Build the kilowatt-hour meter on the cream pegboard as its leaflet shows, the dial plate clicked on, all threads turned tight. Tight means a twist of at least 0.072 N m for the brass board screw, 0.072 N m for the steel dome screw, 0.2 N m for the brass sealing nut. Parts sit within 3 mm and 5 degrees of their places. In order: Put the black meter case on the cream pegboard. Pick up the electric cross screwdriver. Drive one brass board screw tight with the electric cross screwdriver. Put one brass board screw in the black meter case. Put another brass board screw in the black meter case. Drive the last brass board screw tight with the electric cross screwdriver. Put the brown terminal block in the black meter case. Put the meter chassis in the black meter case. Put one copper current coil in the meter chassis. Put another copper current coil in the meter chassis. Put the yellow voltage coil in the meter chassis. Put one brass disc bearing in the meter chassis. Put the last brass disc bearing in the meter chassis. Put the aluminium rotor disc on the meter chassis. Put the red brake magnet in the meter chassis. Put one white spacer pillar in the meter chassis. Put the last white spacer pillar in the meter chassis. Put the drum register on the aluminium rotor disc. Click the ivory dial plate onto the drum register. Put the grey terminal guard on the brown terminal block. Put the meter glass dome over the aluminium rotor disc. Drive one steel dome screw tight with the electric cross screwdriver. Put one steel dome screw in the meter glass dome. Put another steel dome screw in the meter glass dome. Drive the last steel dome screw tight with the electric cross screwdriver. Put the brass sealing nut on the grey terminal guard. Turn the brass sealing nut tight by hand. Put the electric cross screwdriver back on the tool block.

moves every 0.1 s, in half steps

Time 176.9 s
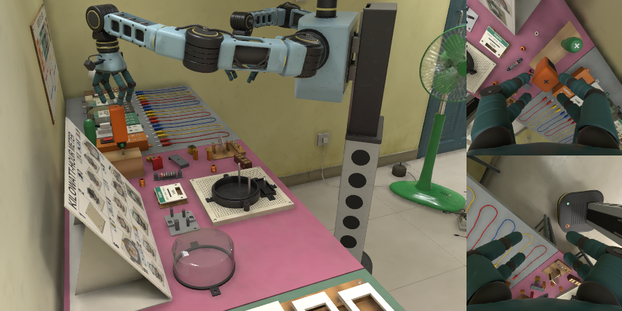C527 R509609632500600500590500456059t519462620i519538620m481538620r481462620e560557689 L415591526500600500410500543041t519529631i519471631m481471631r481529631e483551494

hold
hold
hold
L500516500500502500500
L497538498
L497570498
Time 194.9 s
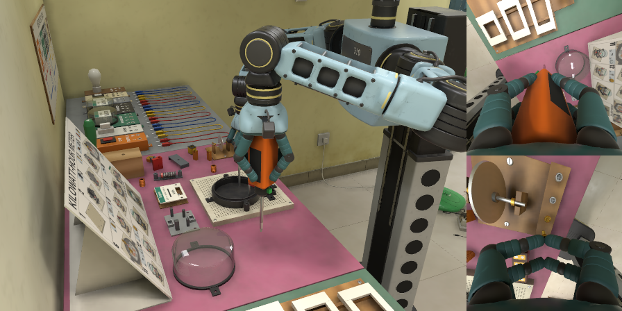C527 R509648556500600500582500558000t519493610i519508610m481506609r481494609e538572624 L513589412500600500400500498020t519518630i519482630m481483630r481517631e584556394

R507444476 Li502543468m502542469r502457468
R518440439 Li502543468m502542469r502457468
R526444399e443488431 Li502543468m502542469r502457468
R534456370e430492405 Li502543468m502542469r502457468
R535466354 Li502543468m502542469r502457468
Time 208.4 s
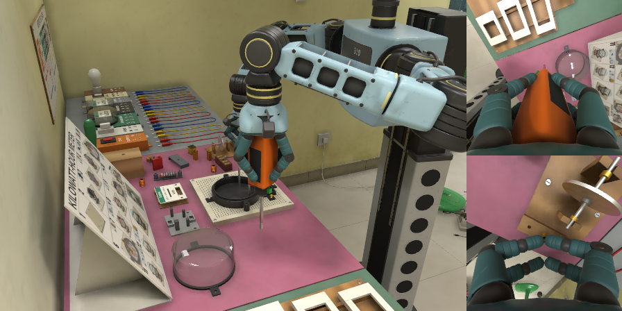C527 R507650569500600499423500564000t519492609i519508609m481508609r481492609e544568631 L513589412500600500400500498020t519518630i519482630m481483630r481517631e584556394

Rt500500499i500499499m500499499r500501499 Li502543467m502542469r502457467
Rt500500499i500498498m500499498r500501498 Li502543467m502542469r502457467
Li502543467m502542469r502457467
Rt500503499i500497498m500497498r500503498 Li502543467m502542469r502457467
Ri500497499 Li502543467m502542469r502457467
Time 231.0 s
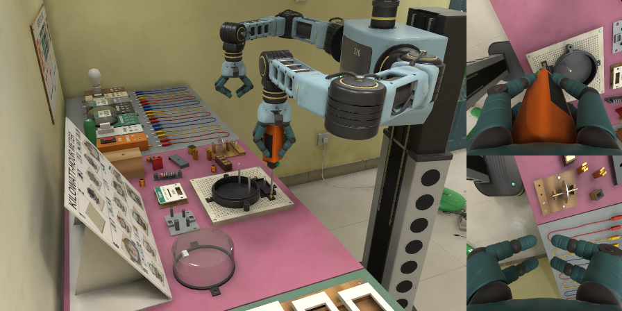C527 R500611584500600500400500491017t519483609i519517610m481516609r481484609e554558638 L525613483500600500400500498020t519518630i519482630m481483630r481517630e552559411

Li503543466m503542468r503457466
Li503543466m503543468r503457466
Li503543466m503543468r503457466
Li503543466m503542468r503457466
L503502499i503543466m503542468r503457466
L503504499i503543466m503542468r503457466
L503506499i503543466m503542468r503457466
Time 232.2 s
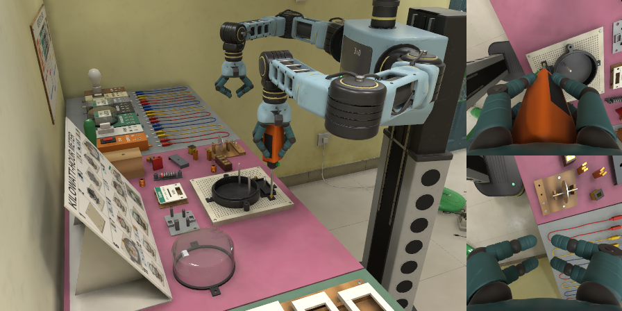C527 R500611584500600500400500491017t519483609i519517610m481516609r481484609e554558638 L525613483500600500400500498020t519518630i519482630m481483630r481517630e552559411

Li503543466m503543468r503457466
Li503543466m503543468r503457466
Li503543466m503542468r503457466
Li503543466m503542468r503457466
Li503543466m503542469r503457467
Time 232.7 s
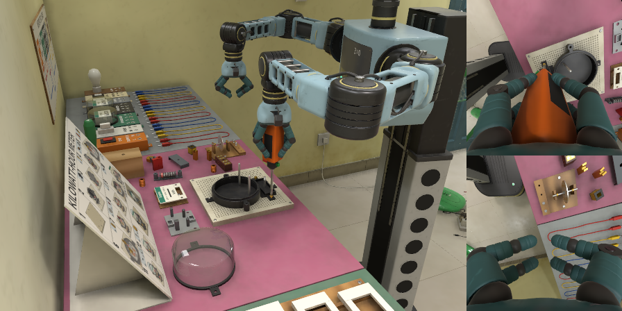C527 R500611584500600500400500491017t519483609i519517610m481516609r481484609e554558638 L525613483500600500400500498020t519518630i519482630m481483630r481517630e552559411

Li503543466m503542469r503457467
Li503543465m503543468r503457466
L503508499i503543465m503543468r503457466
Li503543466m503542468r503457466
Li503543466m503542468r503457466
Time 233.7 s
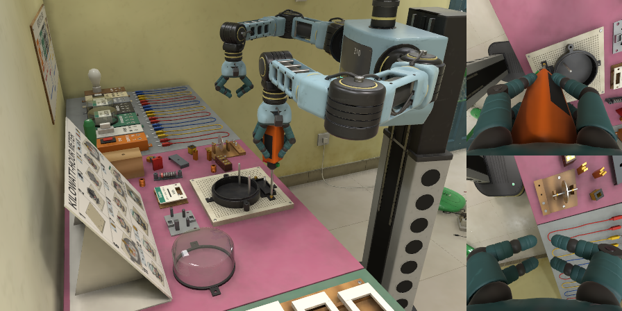C527 R500611584500600500400500491017t519483609i519517610m481516609r481484609e554558638 L526614483500600500400500498020t519518630i519482630m481483630r481517630e552559411

Li503543466m503542468r503457466
L502508497i503543466m503542468r503457466
Li503543466m503542468r503457466
Li503543466m503542468r503457466
Li503543466m503542468r503457466
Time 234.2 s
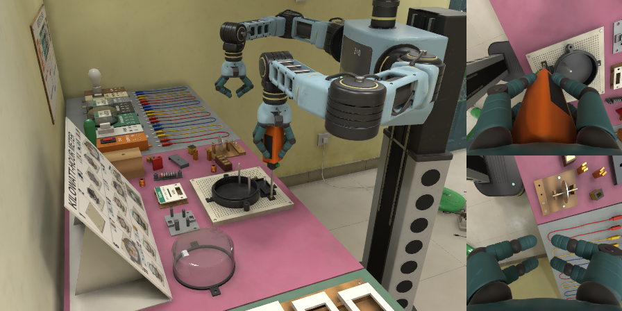C527 R500611584500600500400500491017t519483609i519517610m481516609r481484609e554558638 L526614483500600500400500498020t519518630i519482630m481483630r481517630e552559411

Li503543466m503542468r503457466
Li503543466m503542468r503457466
Li503543466m503542468r503457466
Li503543466m503542468r503457466
Li503543466m503542468r503457466
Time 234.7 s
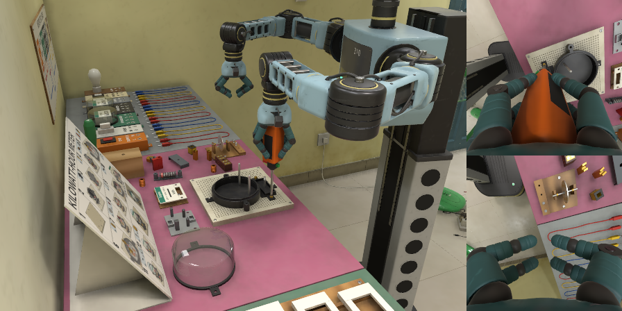C527 R500611584500600500400500491017t519483609i519517610m481516609r481484609e554558638 L526614483500600500400500498020t519518630i519482630m481483630r481517630e552559411

L501508498i503543466m503542468r503457466
Li503543466m503542468r503457466
Li503543466m503542468r503457466
Li503543466m503542468r503457466
Li503543466m503542468r503457466
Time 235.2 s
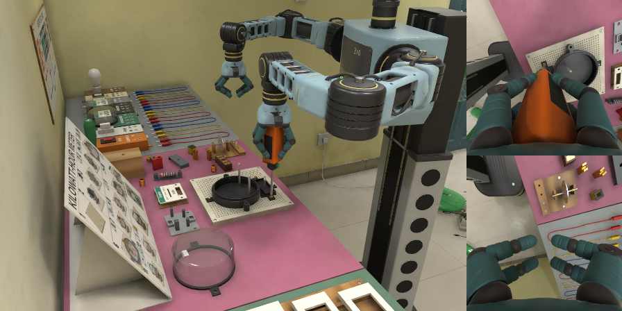C527 R500611584500600500400500491017t519483609i519517610m481516609r481484609e554558638 L525614483500600500400500498020t519518630i519482630m481483630r481517630e552559411

Li503543466m503543468r503457466
Li503543466m503543468r503457466
Li503543466m503542468r503457466
L503508499i503543466m503542468r503457466
Li503543466m503542468r503457466
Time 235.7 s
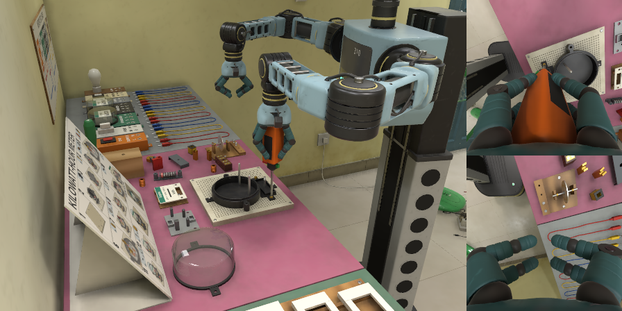C527 R500611584500600500400500491017t519483609i519517610m481516609r481484609e554558638 L525614483500600500400500498020t519518630i519482630m481483630r481517630e552560411

Li503543466m503542468r503457466
Li503543465m503542468r503457466
Li503543465m503542468r503457466
Li503543465m503542468r503457466
Li503543465m503542468r503457466
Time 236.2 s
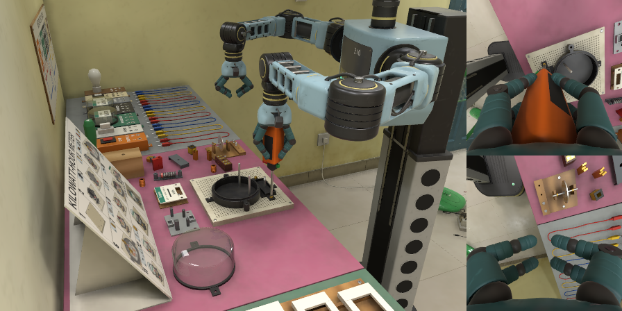C527 R500611584500600500400500491017t519483609i519517610m481516609r481484609e554558638 L526614483500600500400500498019t519517630i519482630m481483630r481517630e552560411

Li503544465m503542468r503457466
Li503544465m503542468r503457466
Li503544465m503542468r503457466
Lt498475489i503544466m503542469r503457466
L501506498500502500500i503544465m503542468r503457466
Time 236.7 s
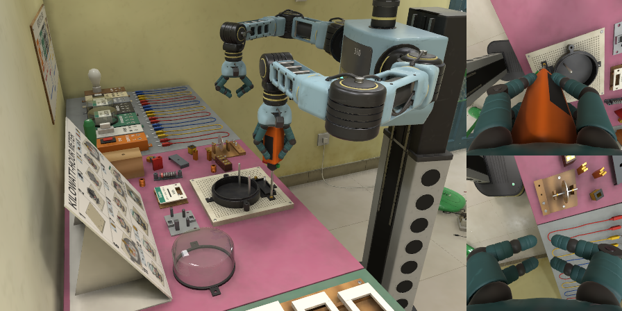C527 R500611584500600500400500491017t519483609i519517610m481516609r481484609e554558638 L526614483500600500400500496019t519517630i519482630m481483630r481517630e552560411

L501504498500494500500i503544465m503542468r503457466
L501500498500486500500t498475488i503544465m503542468r503457466
L501498498500486500500i503544465m503542468r503457466
L501496498i503543466m503542468r503457466
L503490499i503543466m503542468r503457466
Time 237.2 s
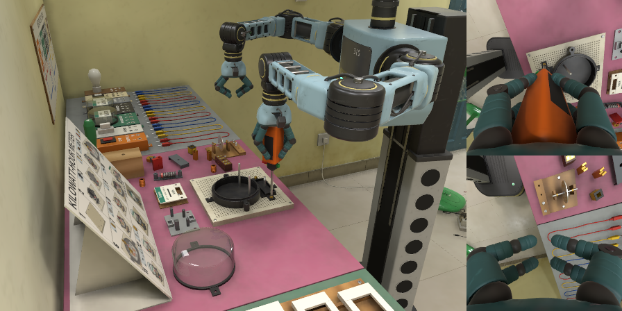C527 R500611583500600500400500491017t519483609i519517610m481516609r481484609e554559638 L525614483500600500401500489020t519518630i519482630m481483630r481517630e552560411

L503484499i503543466m503542468r503457466
L503474499i503543466m503542468r503457466
L502468504i503543466m503542468r503457466
L495464521500502500500i503543466m503542468r503457466
L485462546500504500500i503543466m503542468r503457466
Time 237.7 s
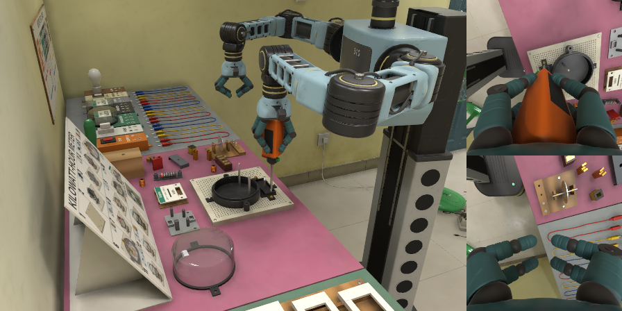C527 R500611583500600500400500491017t519483609i519517610m481516609r481484609e554558638 L525609484500600500401500489020t519518630i519482630m481483630r481517630e552558412

L471456580500508500500i503543466m503542468r503457466
L463454606499510502500i503543466m503542468r503457466
L460470618499512502500i503543466m503542468r503457466
L462496610501512503500i503543466m503542468r503457466
L474526579502510501500i503543466m503542468r503457466
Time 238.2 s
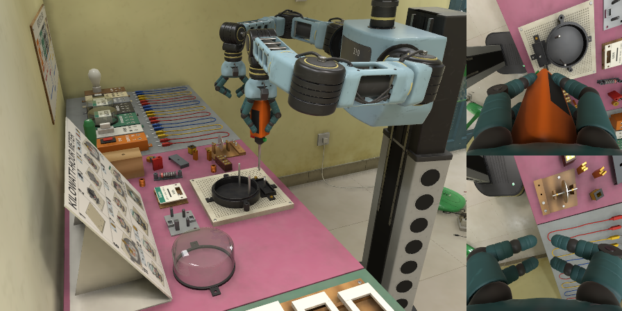C527 R500611584500600500400500491017t519483609i519517610m481516609r481484609e554558638 L518604501500600499400500495020t519518630i519482630m481483630r481517630e539554429

L487542547i503543466m503542468r503457466
L496536519i503543466m503542468r503457466
L501522506i503543466m503542468r503457466
Li503543466m503542468r503457466
Li503543466m503542468r503457466
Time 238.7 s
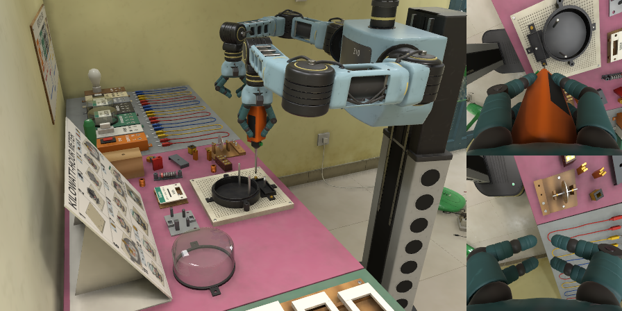C527 R500611583500600500400500491017t519483609i519517610m481516609r481484609e554558638 L516610508500600500400500498020t519518630i519482630m481483630r481517630e537557434

Li503543466m503542468r503457466
Li503543466m503542468r503457466
Li503543466m503542468r503457466
Li503543466m503542468r503457466
L502496497i503543466m503542468r503457466
Li503543466m503542468r503457466
Li503543466m503542468r503457466
L502498497i503543466m503542468r503457466
Li503543466m503542468r503457466
L502498497i503543466m503542468r503457466
Li503543466m503542468r503457466
Li503543466m503542468r503457466
Li503543466m503542468r503457466
Li503543466m503542468r503457466
Li503543466m503542468r503457466
Li503543466m503542468r503457466
Li503543466m503542468r503457466
Li503543466m503542468r503457466
Li503543466m503542468r503457466
Li503543466m503542468r503457466
Li503543466m503542468r503457466
L503498499i503543466m503542469r503457466
L504500501i503543466m503542469r503457466
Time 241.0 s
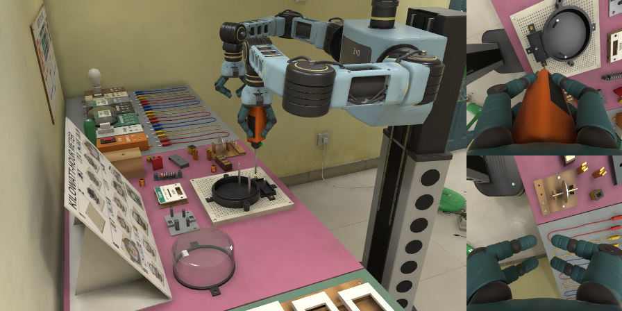C527 R500611584500600500400500491017t519483609i519517610m481516609r481484609e554558638 L516610507500600500400500498020t519518630i519482630m481483630r481517630e537557434

L506504502i503543466m503542468r503457466
L504508501i503543466m503542468r503457466
L504508501i503543466m503542469r503457467
L503510499i503543466m503542469r503457467
L503510499i503543466m503542469r503457466
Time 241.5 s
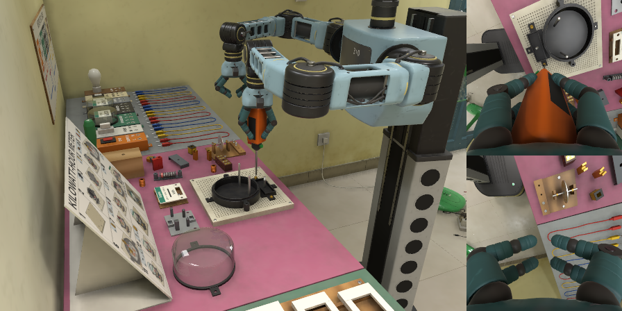C527 R500611584500600500400500491017t519483609i519517610m481516609r481484609e554558638 L516612508500600500400500498020t519518630i519482630m481483630r481517630e536558434

L503510499i503543466m503542469r503457466
L504510498i503543466m503542469r503457467
L502510497i503543466m503542469r503457467
L502498497i503543466m503542469r503457466
Li503543466m503542469r503457466
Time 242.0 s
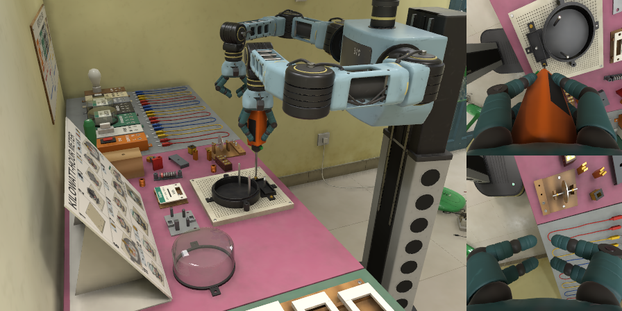C527 R501611584500600500400500491017t519483609i519517610m481516609r481484609e554558638 L516613508499600500400499498019t519518630i519482630m481483630r481517630e536559434

L501496498i503543466m503542469r503457466
Li503543466m503542469r503457467
Li503543466m503542469r503457467
Li503543466m503542469r503457467
L504498498i503543466m503542469r503457466
L504502498i503543466m503542469r503457466
L504506498i503543466m503542469r503457466
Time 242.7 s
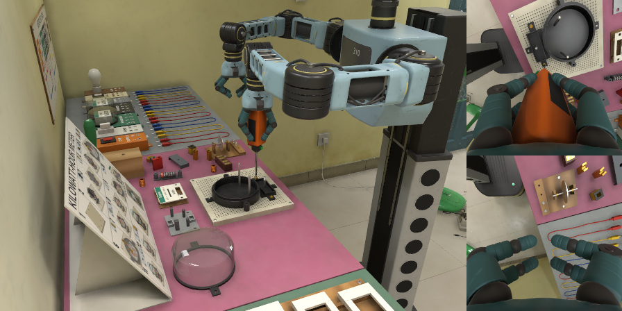C527 R500611584500600500400500491017t519483609i519517610m481516609r481484609e554558638 L516613508500600500400500498020t519518630i519482630m481483630r481517630e536559434

L502510497i503543466m503542469r503457466
L502512497i503543466m503542469r503457466
L501510498i503543466m503542469r503457466
Li503543466m503542469r503457466
L501508498i503543466m503542469r503457466
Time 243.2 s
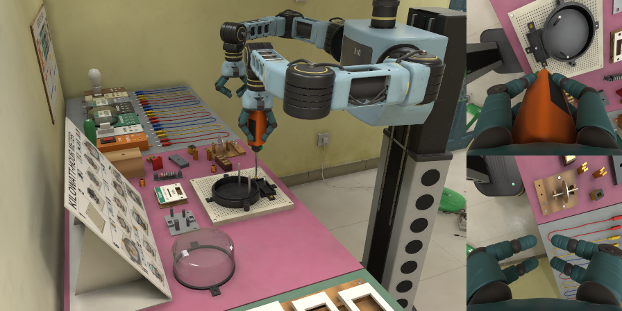C527 R501611584500600500400500491017t519483609i519517610m481516609r481484609e554558638 L516613508499600500400499498019t519518630i519482630m481483630r481517630e536559434

Li503543466m503542469r503457467
Li503543466m503542469r503457467
Li503543466m503542469r503457467
Li503543466m503542469r503457466
Li503543466m503542469r503457466
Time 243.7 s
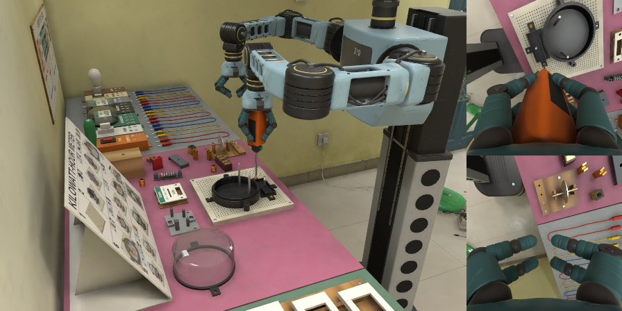C527 R500611584500600500400500491017t519483609i519517610m481516609r481484609e554558638 L516613508500600500400500498020t519518630i519482630m481483630r481517630e536559434

Li503543466m503542469r503457466
Li503543466m503542469r503457466
Li503543466m503542469r503457466
Li503543466m503542469r503457466
Li503543466m503542469r503457466
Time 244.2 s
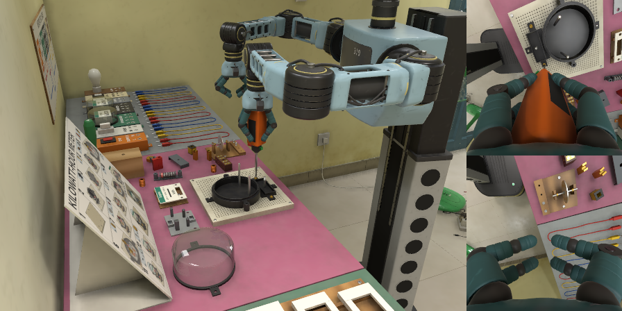C527 R500611584500600500400500491017t519483609i519517610m481516609r481484609e554558638 L516613508500600500400500498020t519518630i519482630m481483630r481517630e536559434

L502508497i503543466m503542469r503457466
Lt498474488i503543466m503542469r503457466
Li503543466m503542469r503457466
Li503543466m503542469r503457466
Li503543466m503542469r503457466
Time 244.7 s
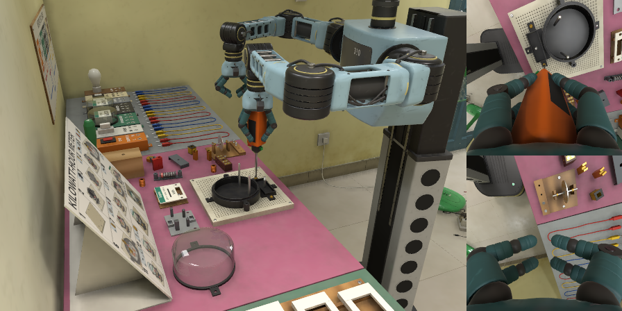C527 R500611584500600500400500491017t519483609i519517610m481516609r481484609e554558638 L516614508499600500400499498020t519518630i519482630m481483630r481517630e536559434

Li503543466m503542469r503457467
Li503543466m503542469r503457467
Li503543466m503542469r503457466
Li503543466m503542469r503457466
L501508498i503543466m503542469r503457467
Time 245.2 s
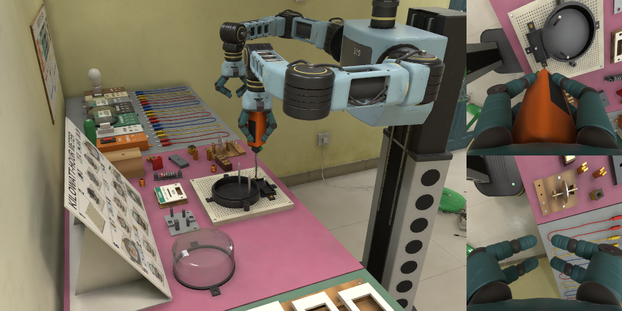C527 R500611584500600500400500491017t519483609i519517610m481516609r481484609e554558638 L516614508500600500400500498020t519518630i519482630m481483630r481517630e536559434

Li503543466m503542469r503457467
Li503543466m503542469r503457467
Li503543466m503542469r503457467
Li503543466m503542469r503457467
Li503543466m503542469r503457467
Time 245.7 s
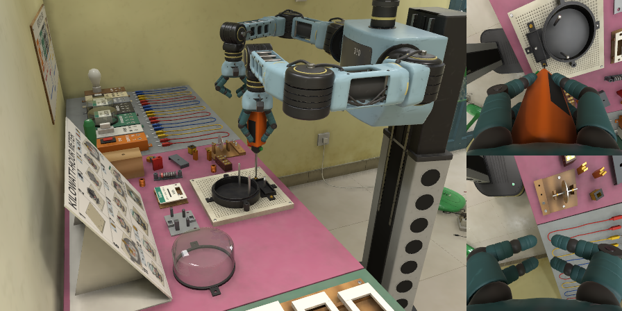C527 R500611584500600500400500491017t519483609i519517610m481516609r481484609e554558638 L516614508500600500400500498020t519518630i519482630m481483630r481517630e536559434

L504508498i503543466m503542469r503457467
Li503543466m503542469r503457467
Li503543466m503542469r503457467
Li503543466m503542469r503457466
Li503543466m503542469r503457466
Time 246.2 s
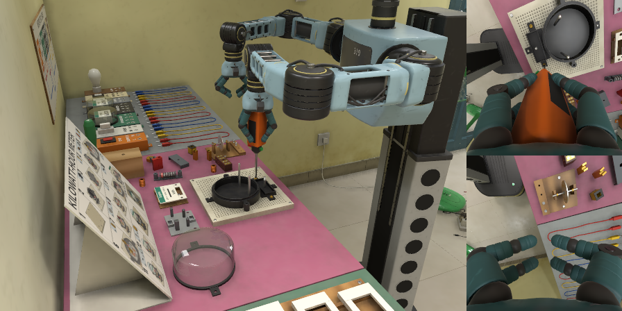C527 R500611584500600500400500491017t519483609i519517610m481516609r481484609e554558638 L516614508499600500400499498020t519518630i519482630m481483630r481517630e536559434

Li503543466m503542469r503457467
Li503543466m503542469r503457467
Li503543466m503542469r503457466
Li503543466m503542469r503457466
L502508497i503543466m503542469r503457466
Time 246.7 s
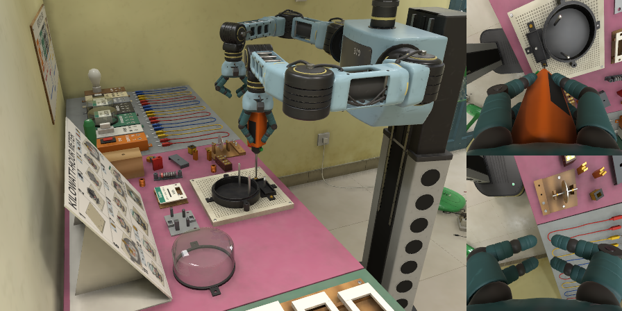C527 R500611584500600500400500491017t519483609i519517610m481516609r481484609e554558638 L516614508499600500400499498020t519518630i519482630m481483630r481517630e536559434

Li503543466m503542469r503457466
Li503543466m503542469r503457466
Li503543466m503542469r503457466
Li503543466m503542469r503457466
Li503543466m503542469r503457466
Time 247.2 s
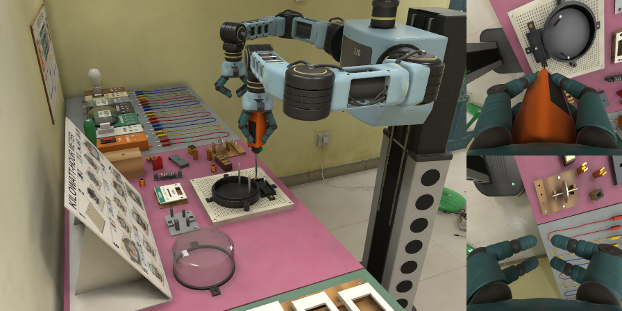C527 R500611584500600500400500491017t519483609i519517610m481516609r481484609e554558638 L516614508499600500400499497020t519518630i519482630m481483630r481517630e536559434

Li503543466m503542469r503457466
Li503543466m503542469r503457466
Li503543466m503542469r503457466
Li503543466m503542469r503457466
Li503544466m503542469r503457466
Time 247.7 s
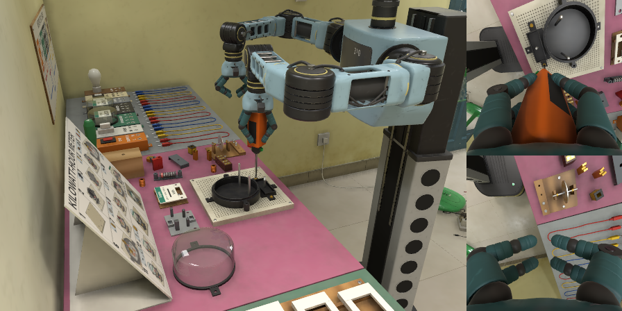C527 R500611584500600500400500491017t519483609i519517610m481516609r481484609e554558638 L516614508499600500400499496020t519518630i519482630m481483630r481517630e537559434

Li503544466m503542469r503457466
Rt500495507i500505507m500506507r500494507 Li503543466m503542469r503457466
Rt500480518i500520518m500521518r500479518 Li503543466m503542469r503457466
Rt500464522i500538522m500538522r500462522 Li503543466m503542469r503457466
Rt500459514i500540515m500539516r500461516 Li503543466m503542469r503457466
Rt500472505i500533505m500532506r500468506 Li503543466m503542469r503457466
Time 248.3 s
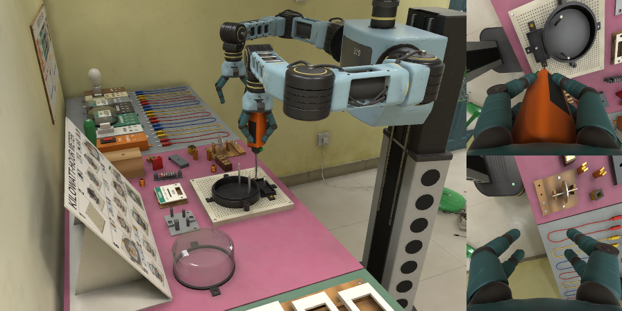C527 R500611584500600500400500491082t519449632i519548632m481548631r481452631e554558638 L516614508499600500400499496020t519518630i519482630m481483630r481517630e537559434

Rt500485499m500518500r500482500 Li503543466m503542469r503457466
Li503543466m503542469r503457466
Li503543466m503542469r503457466
R501500496500502500500t500505500i500494500m500495500r500505500 Li503543466m503542469r503457466
R500508478500510500500t500512500i500488500m500488500r500512500 L502506497500494500500i503543466m503542469r503457466
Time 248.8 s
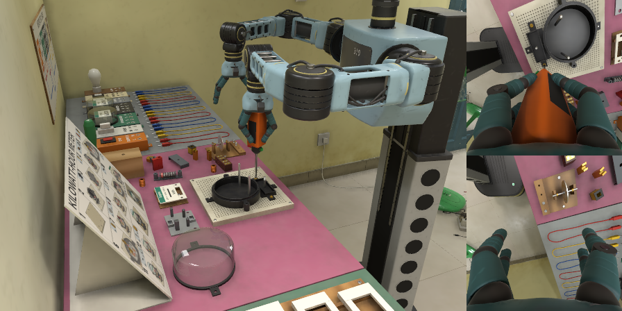C527 R500611583500600500400500491109t519438631i519563631m481563632r481437632e554558638 L516614508499600500400499496020t519518630i519482630m481483630r481517630e537559434

R498520457500520500500t500512500i500488500 L502504497500486500500i503543466m503542469r503457466
R493532429500538500500i500490499m500490499r500510499 L502502497500486500500t498474487i503543466m503542469r503457466
R491542408500556500500t500504500i500496500m500497500r500503500 L502500497i503543466m503542469r503457466
R490548398500572500500i500497500m500497500r500503500 L502494497i503543466m503542469r503457466
R491548397499580502500t500504501i500495501m500495501r500504501 L502488497i503543466m503542469r503457466
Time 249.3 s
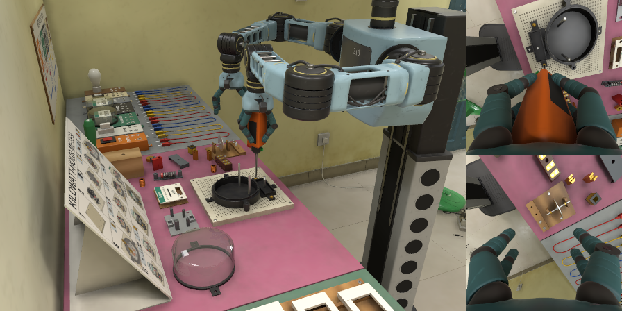C527 R499618569501600501403501522087t519449631i519552631m481552631r481448631e544560632 L516614508499600500401499489020t519518630i519482630m481483630r481517630e537559434

R492548399499584502500t500501500i500499500m500498500r500502500 L504478498i503543466m503542469r503457466
R494546401499584502500t500503500i500495500m500496500r500504500 L503468495i503543466m503542469r503457466
R494548401499584502500t500498499i500501499m500502499r500498499e439514431 L503468478i503543466m503542469r503457466
R494552401499584502500t500499499m500501499r500499499 L501470452i503543466m503542469r503457466
R493558405499580502500i500502500 L500468412500502500500i503543466m503542469r503457466
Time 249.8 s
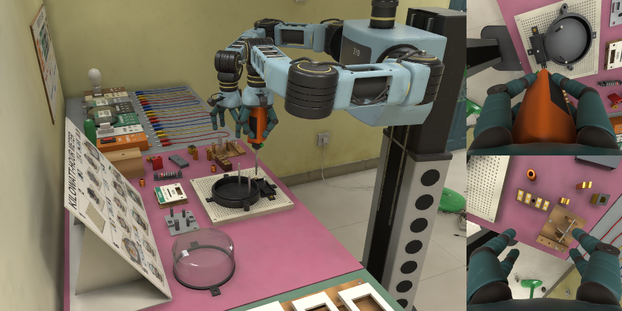C527 R497628551501600501430500571084t519450631i519550631m481550631r481449631e532563619 L516609504499600500401499490020t519518630i519482630m481483630r481517630e538557432

R494562411499572502500 L498464380i503543466m503542469r503457466
R496562429499558502500 L498458355500504500500i503543466m503542469r503457466
R498556450499542502500 L497454342498504499500i503543466m503542469r503457466
R501540474 L498452338498504499500i503543466m503542469r503457466
L499450336498504499500i503543466m503542469r503457466
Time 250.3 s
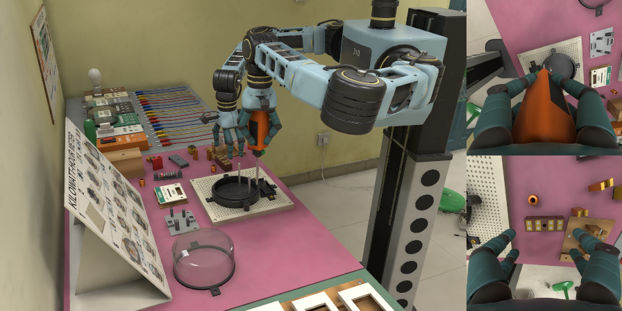C527 R496639539501600500456500590084t519450631i519550631m481550631r481449631e526568608 L515601476499600501400499492020t519518630i519482630m481483630r481517630e552556412

R502508497499504502500 L499452336498506499500i503543466m503542469r503457466
L500452335i503543466m503542469r503457466
R502500501 L499452334498506499500i503543466m503542469r503457466
L499452334498506499500i503543466m503542469r503457466
L499454334i503543466m503542469r503457466
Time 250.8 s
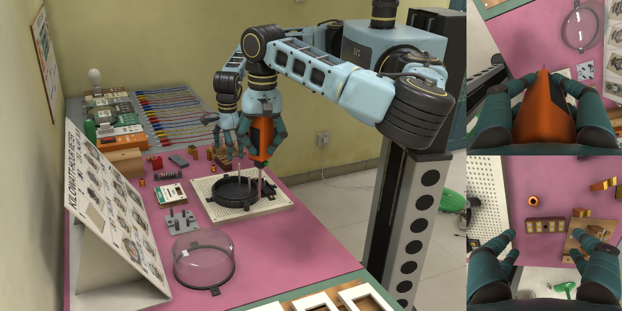C527 R496639539500600500457500590084t519450631i519550631m481550631r481449631e525568608 L515593447500600501400500495020t519518630i519482630m481483630r481517630e572556398

L497458335497504501500i503543466m503542469r503457466e569496475
L499466344497504501500i503543466m503542469r503457466e560496481
L499476358i503543466m503542469r503457466
L501494386i503543466m503542469r503457466
L501508418i503543466m503542469r503457466
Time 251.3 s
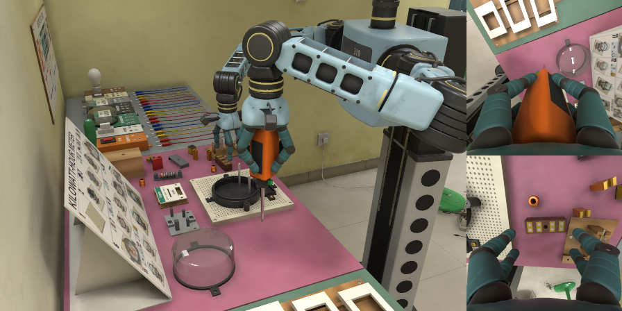C527 R496639539500600500457500590084t519450631i519550631m481550631r481449631e525568608 L514588416500600501400500498020t519518630i519482630m481483630r481517630e584556394

L501510452i503543466m503542469r503457466
L502506477i503543466m503542469r503457466
Li503543466m503542469r503457466
Li503543466m503542469r503457466
Li503543466m503542469r503457466
Li503543466m503542469r503457466
Li503543466m503542469r503457466
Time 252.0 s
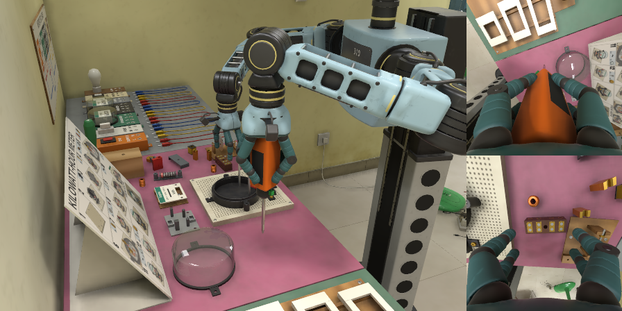C527 R495639539500600500457500590084t519450631i519550631m481550631r481449631e525568608 L514590411500600500400500498020t519518630i519482630m481483630r481517630e586557394

Li503543466m503542469r503457466
L501496506i503543466m503542469r503457466
R502500504 L502496508i503543466m503542469r503457466
Li503543466m503542469r503457466
L503496507i503543466m503542469r503457466
Li503543466m503542469r503457466
Li503543466m503542469r503457466
Li503543466m503542469r503457466
Li503543466m503542469r503457466
R502502504 Li503543466m503542469r503457466
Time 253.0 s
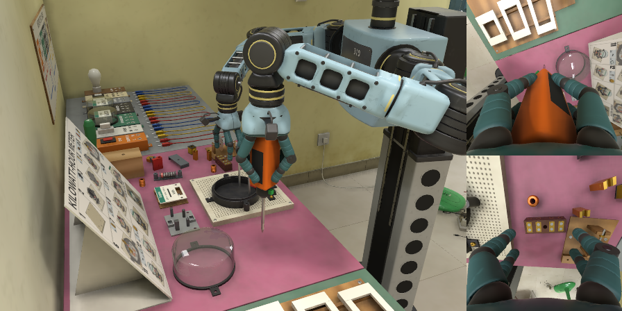C527 R496639539500600500457500590084t519450631i519550631m481550631r481449631e526569608 L514590412500600500400500498020t519518630i519482630m481483630r481517630e586557394

R501516506499496502500 Li503543466m503542469r503457466
R500530507499494502500 Li503543466m503542469r503457466
R500540507 Li503543466m503542469r503457466
R501542506 Li503543466m503542469r503457466
R502534504 Li503543466m503542469r503457466
